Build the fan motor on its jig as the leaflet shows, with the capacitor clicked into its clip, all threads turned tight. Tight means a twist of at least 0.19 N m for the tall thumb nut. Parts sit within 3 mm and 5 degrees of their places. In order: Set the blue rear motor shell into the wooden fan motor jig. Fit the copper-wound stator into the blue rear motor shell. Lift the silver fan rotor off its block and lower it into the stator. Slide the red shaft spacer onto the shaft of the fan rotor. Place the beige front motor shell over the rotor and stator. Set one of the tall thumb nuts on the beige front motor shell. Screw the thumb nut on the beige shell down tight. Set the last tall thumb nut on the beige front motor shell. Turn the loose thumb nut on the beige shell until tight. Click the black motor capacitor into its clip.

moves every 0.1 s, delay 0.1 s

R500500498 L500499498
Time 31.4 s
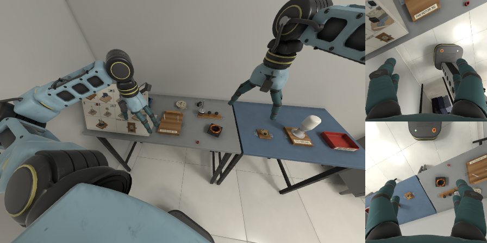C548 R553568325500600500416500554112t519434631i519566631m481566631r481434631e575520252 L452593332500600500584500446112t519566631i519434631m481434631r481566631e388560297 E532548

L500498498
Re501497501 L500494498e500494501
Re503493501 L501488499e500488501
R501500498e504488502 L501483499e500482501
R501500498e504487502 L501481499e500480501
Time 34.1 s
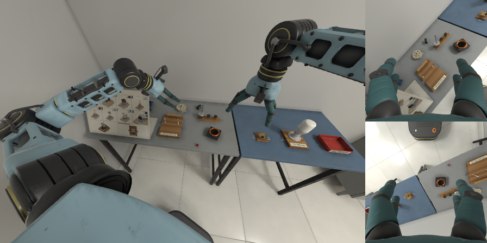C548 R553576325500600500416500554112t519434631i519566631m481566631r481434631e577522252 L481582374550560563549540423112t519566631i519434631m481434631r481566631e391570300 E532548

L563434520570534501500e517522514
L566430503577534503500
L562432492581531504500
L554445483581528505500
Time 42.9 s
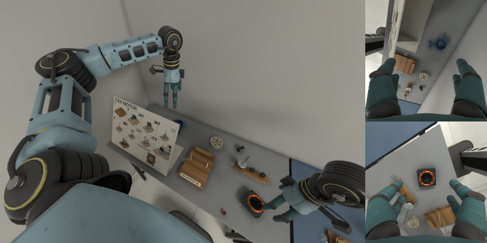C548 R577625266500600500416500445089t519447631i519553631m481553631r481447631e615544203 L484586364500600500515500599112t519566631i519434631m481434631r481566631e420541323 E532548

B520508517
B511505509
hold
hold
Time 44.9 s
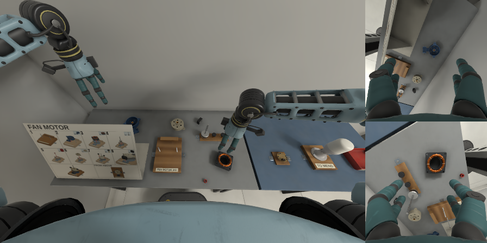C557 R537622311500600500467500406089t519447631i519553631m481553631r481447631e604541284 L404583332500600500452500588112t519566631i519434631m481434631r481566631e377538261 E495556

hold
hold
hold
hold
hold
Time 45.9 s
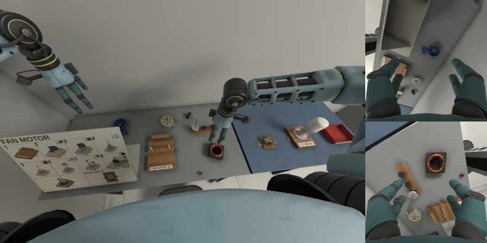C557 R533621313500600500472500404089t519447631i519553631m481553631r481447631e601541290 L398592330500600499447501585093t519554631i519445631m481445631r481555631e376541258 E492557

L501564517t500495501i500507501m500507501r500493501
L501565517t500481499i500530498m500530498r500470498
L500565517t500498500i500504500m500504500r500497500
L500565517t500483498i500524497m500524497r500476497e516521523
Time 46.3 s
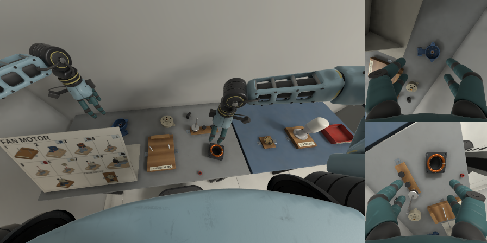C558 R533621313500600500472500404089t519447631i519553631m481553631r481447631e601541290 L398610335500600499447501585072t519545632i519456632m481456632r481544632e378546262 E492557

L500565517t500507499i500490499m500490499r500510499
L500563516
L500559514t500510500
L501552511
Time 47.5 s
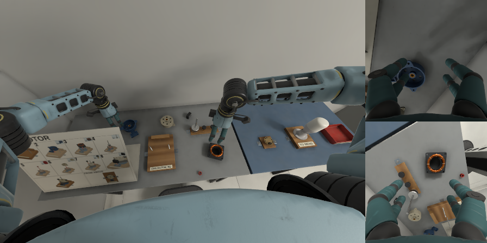C558 R533622313500600500472500404089t519447631i519553631m481553631r481447631e601541290 L398650345500600500447500585073t519545631i519456631m481456631r481544631e390563275 E492557

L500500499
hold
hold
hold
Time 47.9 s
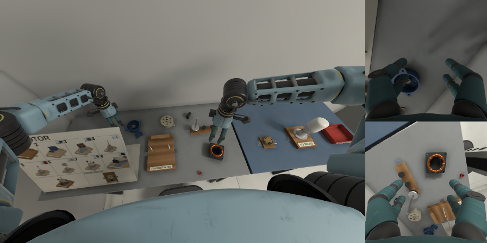C558 R533622313500600500472500404089t519447631i519553631m481553631r481447631e601541290 L398651345500600500447500585073t519545631i519456631m481456631r481544631e390563275 E492557

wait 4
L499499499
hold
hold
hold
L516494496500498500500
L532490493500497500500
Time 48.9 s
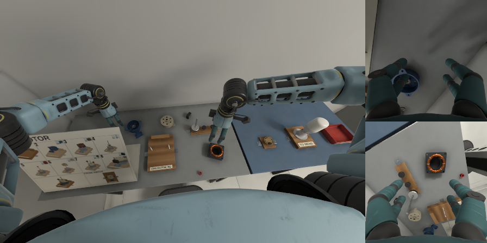C558 R533622313500600500472500404089t519447631i519553631m481553631r481447631e601541290 L398651345500600500447500585073t519545631i519456631m481456631r481544631e390563275 E492557

L547486491500496500500
L553487490500496500500
L548494491500496500500
L537504492
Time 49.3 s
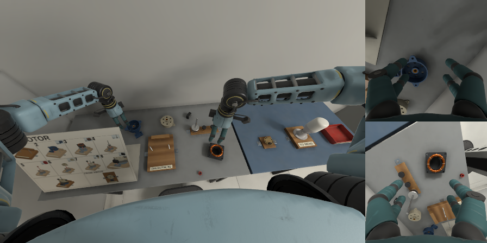C558 R533622313500600500472500404089t519447631i519553631m481553631r481447631e601541290 L412647343499600500443500582073t519545631i519456631m481456631r481544631e390560276 E492557

L522510495
L510511497
L503508498
hold
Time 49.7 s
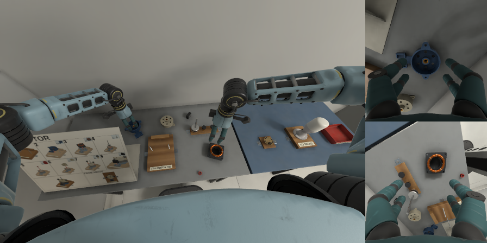C558 R533622313500600500472500404089t519447631i519553631m481553631r481447631e601541290 L420649341499600500442500581073t519545631i519456631m481456631r481544631e392561278 E492557

L500502499
hold
hold
L500500499
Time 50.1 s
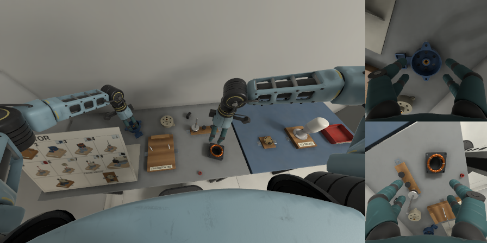C558 R533622313500600500472500404089t519447631i519553631m481553631r481447631e601541290 L420651341500600500442500581073t519545631i519456631m481456631r481544631e392562278 E492557

hold
hold
L500504499
L500508499500499500500
L500511499
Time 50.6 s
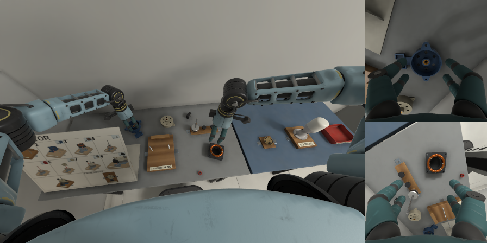C558 R533622313500600500472500404089t519447631i519553631m481553631r481447631e601541290 L420651341500600500442500581073t519545631i519456631m481456631r481544631e392562278 E492557

L500512499
L500515499
L500518498
L500518498
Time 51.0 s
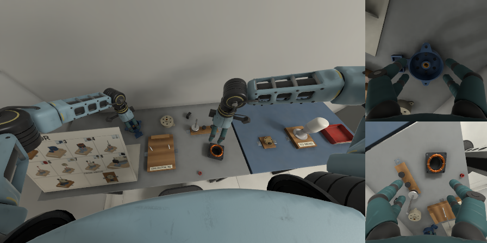C558 R533622313500600500472500404089t519447631i519553631m481553631r481447631e601541290 L420657341500600499441500581073t519545631i519456631m481456631r481544631e394565279 E492557

L500516499
L500510499
hold
hold
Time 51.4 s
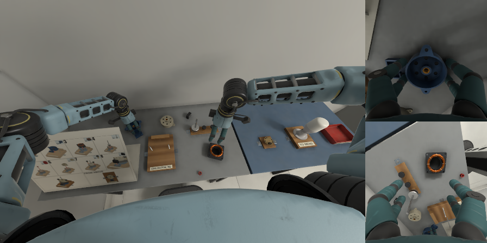C558 R533622313500600500472500404089t519447631i519553631m481553631r481447631e601541289 L420661341500600499441500581073t519545631i519456631m481456631r481544631e396568279 E492557

hold
Lt500495500i500505500m500505500r500495500
hold
Lt500495500i500505500m500505500r500495500
Lt500499500i500505500m500499500r500500501
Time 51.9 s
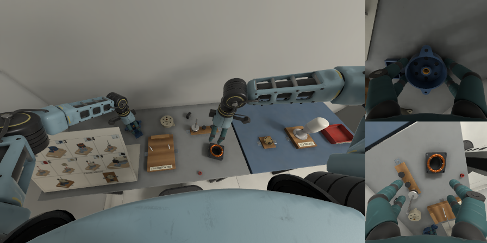C558 R533622313500600500472500404089t519447631i519553631m481553631r481447631e601541289 L420661341500600500441500581066t519541631i519459631m481457631r481543631e396568279 E492557

Lt500495500i500508500m500508500r500492500
Lt500486499i500521498m500522498r500478498
Lt500478496i500533493m500535493r500465492
Lt500477495i500535491m500536491r500463491
L500496499t500478496
L500492499m500536491
L500486499e497490500
L500482499
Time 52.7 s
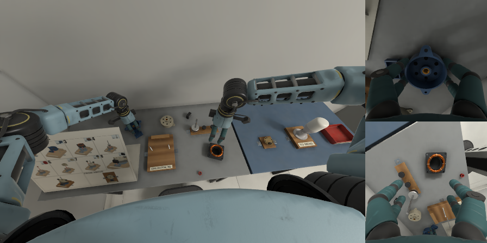C558 R533622313500600500472500404089t519447631i519553631m481553631r481447631e601541289 L420660341500600500441500581060t519538630i519461631m481459631r481540631e395567279 E492557

L501480499
L500480499
L500484499
hold
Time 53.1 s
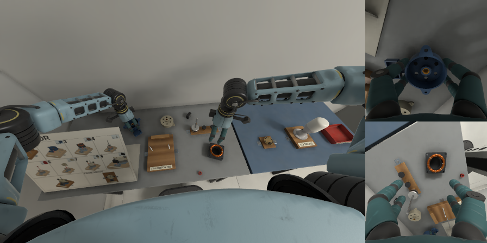C558 R533622313500600500472500404089t519447631i519553631m481553631r481447631e601541289 L420654341500600500441500581060t519538630i519461631m481459631r481540631e393563279 E492557

hold
hold
hold
L511489497500504500500
L524480496500508500500
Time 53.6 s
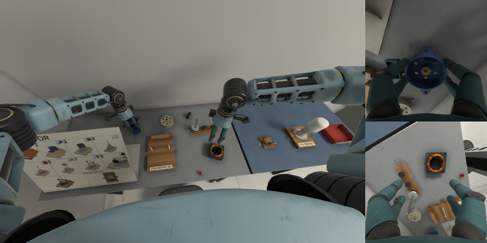C558 R533622313500600500472500404089t519447631i519553631m481553631r481447631e601541289 L420652341500600500441500581060t519538630i519461631m481459631r481540631e393562278 E492557

L541476495500511500500
L554478494500513500500
L562482491500514500500
L564485486500514499500
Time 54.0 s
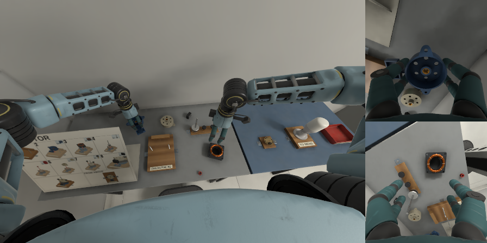C558 R533621313500600500472500404089t519447631i519553631m481553631r481447631e601541290 L433645340499600500452500588060t519538630i519461631m481459631r481540631e396559282 E492557

L560486476500515499500
L555486466500515499500
L545486455500515500500e505490504
L536487446500515500500e497488499
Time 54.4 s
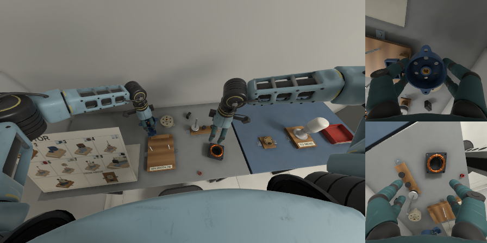C558 R533622313500600500472500404089t519447631i519553631m481553631r481447631e601541289 L450641334500600500465500594060t519538630i519461631m481459631r481540631e400557284 E492557

L527488440499514500500e494489497
L521491437499513499500e491490495
L516496443499511499500e494496496
L512501453499509499500e497498498
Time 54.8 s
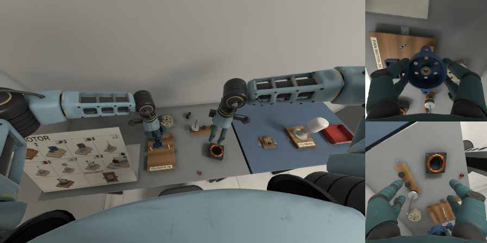C558 R533622313500600500472500404089t519447631i519553631m481553631r481447631e601541290 L462637314500600501482499598060t519538630i519461631m481459631r481540631e398553283 E492557

L507506470499506500500e500502500
L503509485e502505501
L501507494
L500505498
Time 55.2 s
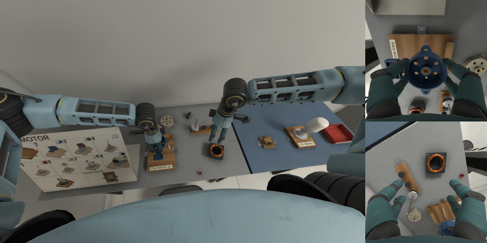C557 R533621313500600500472500404089t519447631i519553631m481553631r481447631e601541290 L465639305500600500489500599060t519538630i519461631m481459631r481540631e398553283 E492557

hold
Li501534491m501536491r501465491
L499500499i501534491m501536491r501465491
Li501534491m501536491r501465491
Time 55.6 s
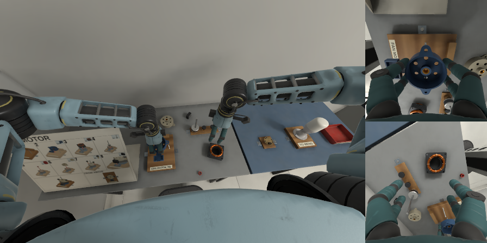C558 R533622313500600500472500404089t519447631i519553631m481553631r481447631e601541290 L465641304500600500489500599060t519538630i519461631m481459631r481540631e398555283 E492557

Li501534491m501536491r501465491
Li501534491m501536491r501465491
Li501534491m501536491r501465491
Li502534491m502536491r502465491
Li502534491m502536491r502465491
Li502534491m502536491r502465491
L500501499i502534491m502536491r502465491
L499505498i502534491m502536491r502465491
L499509498i502534491m502536491r502465491
L499510498i502534491m502536491r502465491
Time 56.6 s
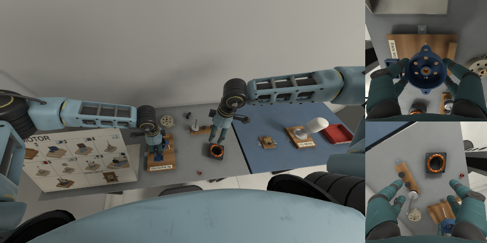C558 R533622313500600500472500404089t519447631i519553631m481553631r481447631e601541290 L464642304500600500489500599060t519538630i519461631m481459631r481540631e398555283 E492557

L499511498i502534491m502536491r502465491
L499511498i502534491m502536491r502465491
L499511499t499479497i502534491m502536492r502465492
L499510499i502534491m502536492r502465492
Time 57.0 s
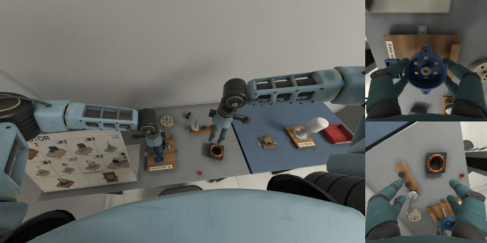C558 R533622313500600500472500404089t519447631i519553631m481553631r481447631e601541290 L464646304500600500489500599060t519538631i519461631m481459631r481540631e399558283 E492557

L500511499i502534491m502536491r502465491
L500514499i502534491m502536491r502465491
L500520499i502534491m502536491r502465491
L499526499
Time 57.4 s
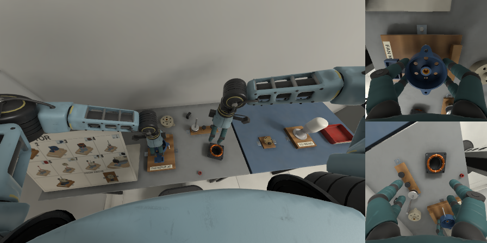C557 R533622314499600500472500404089t519447631i519553631m481553631r481447631e601541291 L464648305500600500489500599060t519538631i519461631m481460631r481540631e399559285 E492557

L499529499
L499528499
L499523498t499479496m500533492r500466492
Lt499485497m500530493r500473494
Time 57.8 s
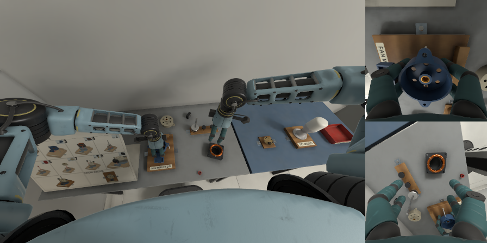C557 R533622314499600500472500404089t519447631i519553631m481553631r481447631e601541290 L464654304500600500489500599050t519531630i519465630m481465630r481532629e400562284 E492557

hold
hold
hold
L499500499
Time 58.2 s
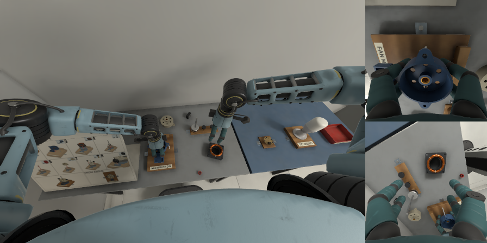C557 R533622314499600500472500404089t519447631i519553631m481553631r481447631e601541291 L464654305500600500489500599050t519531629i519466630m481465630r481532629e400562285 E492557

L499491499
L499483499
L499474499
L500471498
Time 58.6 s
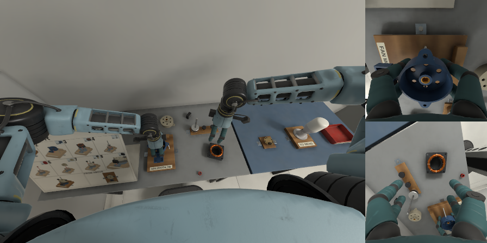C558 R533622313500600500472500404089t519447631i519553631m481553631r481447631e601541289 L464650304500600500489500599050t519532630i519466630m481465630r481533629e399560283 E492557

L500473497e495483499
L500478499
L500485499
L499491500
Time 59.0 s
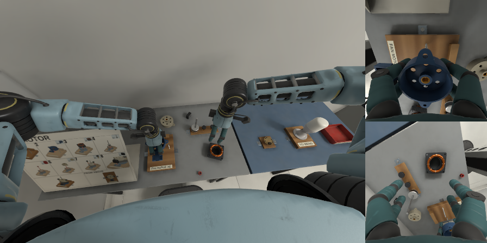C558 R533622313500600500472500404089t519447631i519553631m481553631r481447631e601541290 L464642304500600500489500599050t519532630i519466630m481465630r481533629e398555283 E492557

L499495499
L500497499
L500498499
hold
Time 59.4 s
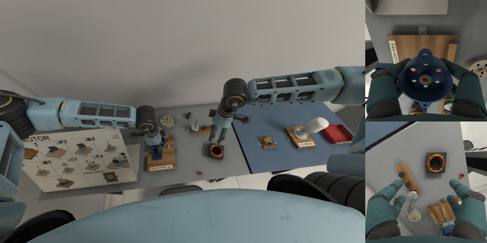C558 R533622313500600500472500404089t519447631i519553631m481553631r481447631e601541290 L464641304500600500489500599050t519532630i519466630m481465630r481533629e398555283 E492557

L500499499
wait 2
L500506499
L501514499500499500500
L502520499
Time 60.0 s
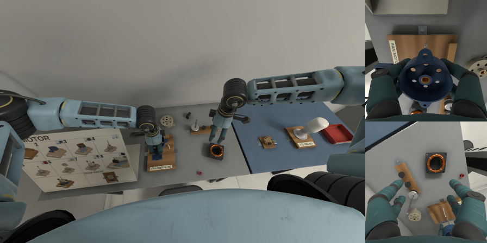C558 R533622313500600500472500404089t519447631i519553631m481553631r481447631e601541290 L465642304500600500489500599050t519532630i519466630m481465630r481533629e398556283 E492557

L502522500
L501520499
L500518499
L500515498
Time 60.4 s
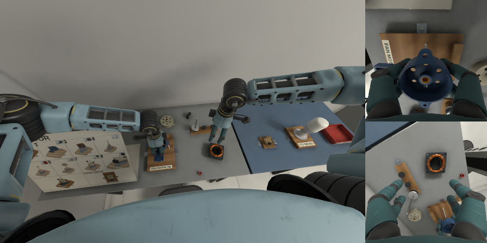C558 R533622313500600500472500404089t519447631i519553631m481553631r481447631e601541290 L465649304500600499488501599050t519532630i519466630m481465630r481533629e400560284 E492557

L499511499
L500507499
hold
L500502499
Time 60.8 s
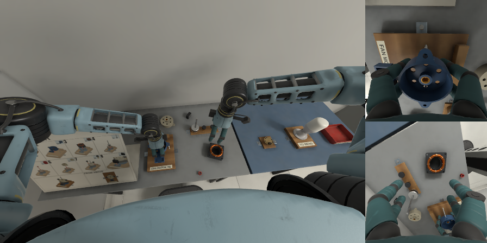C558 R533622313500600500472500404089t519447631i519553631m481553631r481447631e601541290 L465653304500600500488500599050t519532630i519466630m481465630r481533629e401562284 E492557

hold
hold
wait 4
L499500500
hold
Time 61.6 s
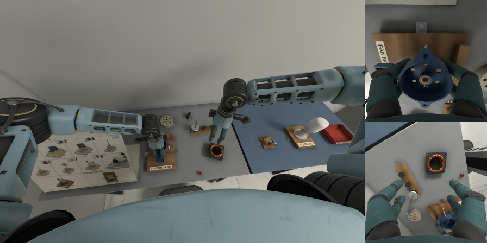C558 R533622313500600500472500404089t519447631i519553631m481553631r481447631e601541290 L465653304500600500488500599050t519532630i519466630m481465630r481533629e401562284 E492557

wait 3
L500500499
L500501499
L500502499
L499503499
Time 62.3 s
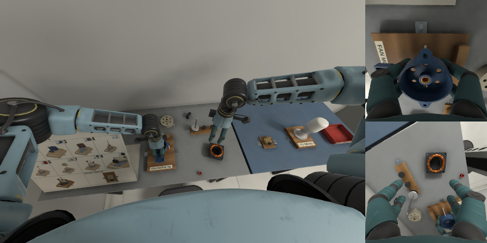C558 R533622313500600500472500404089t519447631i519553631m481553631r481447631e601541290 L465653304500600500488500599050t519532630i519466630m481465630r481533629e401562284 E492557

L499503499
L499503499
L500503499
L500504499
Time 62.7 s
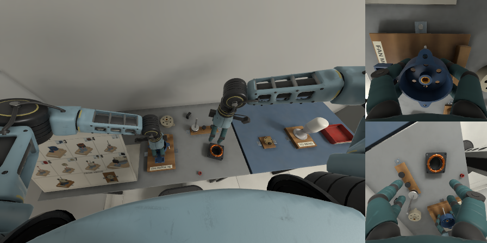C557 R533622313499600500472500404089t519447631i519553631m481553631r481447631e601541290 L465655304500600500488500599050t519531630i519466630m481465630r481533629e401563284 E492557

L500504499
L500504499
L499503499
hold
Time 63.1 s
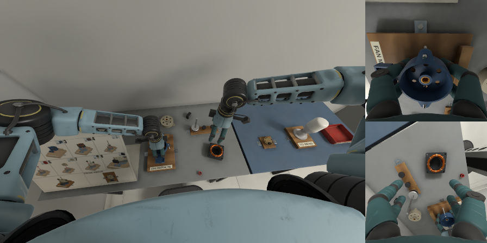C558 R533622313500600500472500404089t519447631i519553631m481553631r481447631e601541290 L465656304500600500488500599050t519531630i519466630m481465630r481533629e402564284 E492557

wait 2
L500500499t499489498i500522496m500522496r500479496
Lt500496499i500508499m500508499r500493499
Lt500501500i500499500m500499500r500501500
Lt500503500i500497500m500497500r500503500
hold
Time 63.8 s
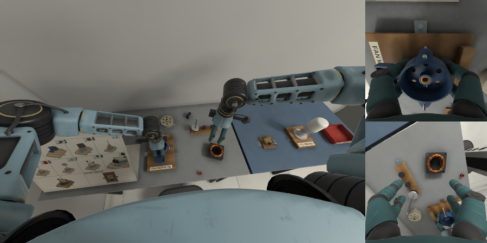C558 R533622313500600500472500404089t519447631i519553631m481553631r481447631e601541290 L465656304500600500488500599052t519533629i519465630m481464630r481534630e402564284 E492557

hold
Lt500502500i500498500m500498500r500502500
Lt500502500i500498500m500498500
Li500498500m500498500
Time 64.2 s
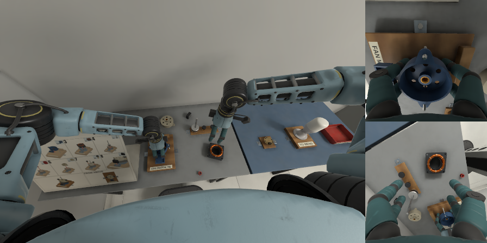C558 R533622313500600500472500404089t519447631i519553631m481553631r481447631e601541290 L465657304500600500488500599058t519536630i519461630m481461630r481537630e402564284 E492557

Li500498500m500498500
Lt500503500i500497500m500497500r500502500
Lt500503501m500497500r500502501
Lr500502501
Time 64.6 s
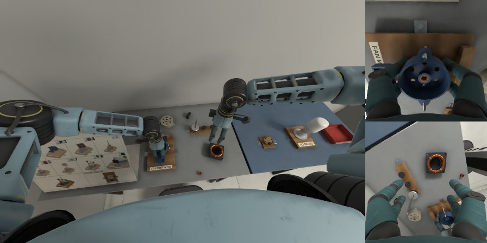C558 R533622313500600500472500404089t519447631i519553631m481553631r481447631e601541290 L465657304500600500488500599063t519538630i519459630m481459630r481538630e402564284 E492557

L499499498t499502501i500498501m500497501
Lt499503501i500497501m500496501r500503501
Li500497501
Lt500503500i500496500m500495500r500504500
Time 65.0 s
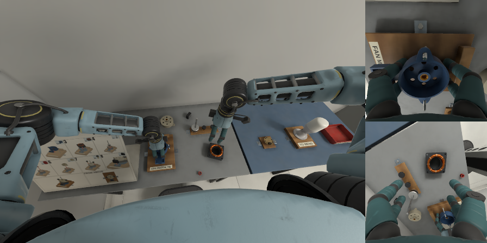C558 R533622313499600500472500404089t519447631i519553631m481553631r481447631e601541290 L465656304500600500488500599069t519542631i519457631m481457631r481541631e401564284 E492557

Lt500502500i500496500
Lm500495500r500502500
hold
Li500497500
hold
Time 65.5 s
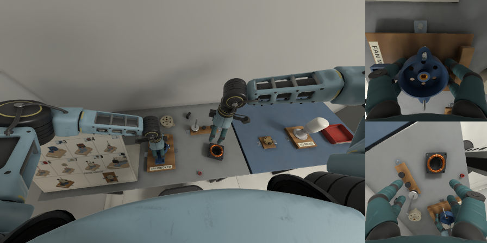C558 R533622313499600500472500404089t519447631i519553631m481553631r481447631e601541289 L465656304500600500488500599072t519543631i519455631m481455632r481544631e401564284 E492557

hold
L500499497499500500500m500497499
hold
L500498497498500499500
L500498497498500499500
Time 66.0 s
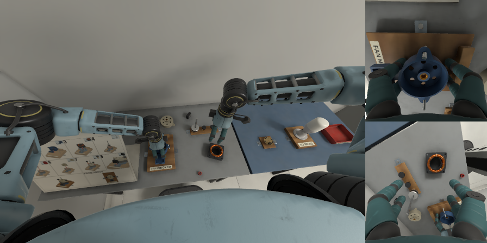C558 R533622313500600500472500404089t519447631i519553631m481553631r481447631e601541289 L465656304500600499488501599072t519543631i519455631m481455631r481544631e402564284 E492557

L499497497497500499500i500498499
L500497497497500500500
L500497497497500500500
L500497497497501500500
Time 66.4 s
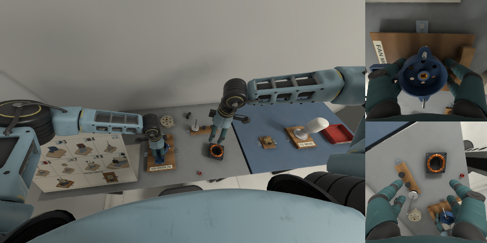C558 R533622313500600500472500404089t519447631i519553631m481553631r481447631e601541289 L465655304500600495487505599072t519543631i519455631m481455631r481544631e402564284 E492557

hold
hold
hold
Li500499500
Lm500498499
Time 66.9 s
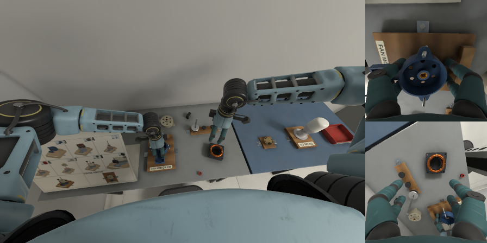C558 R533622313499600500472500404089t519447631i519553631m481553631r481447631e601541289 L465655304500600493488507599072t519543631i519455631m481455631r481544631e402564284 E492557

hold
L499499498500500499500
L499498498499500499500
L499498498498500499500t500502500i500497500m500495500r500501500
L499498498497500499500
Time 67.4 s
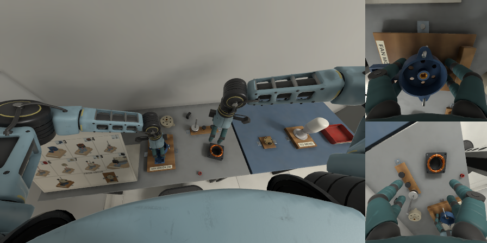C558 R533622313499600500472500404089t519447631i519553631m481553631r481447631e601541289 L465655304501600492487508599072t519543631i519455631m481455631r481544631e402564284 E492557

L500498498496500499500
L500498498
L500498499497501500500t500502500i500496499m500495499r500502500
L500498499497501500500m500495499
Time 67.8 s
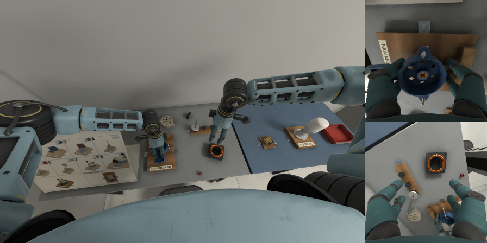C558 R533622313500600500472500404089t519447631i519553631m481553631r481447631e601541289 L465655304502599488487512598076t519545631i519454631m481453631r481544631e402564284 E492557

L500498499497501500500i500496499m500495499r500502500
L499499498
hold
Li500499500
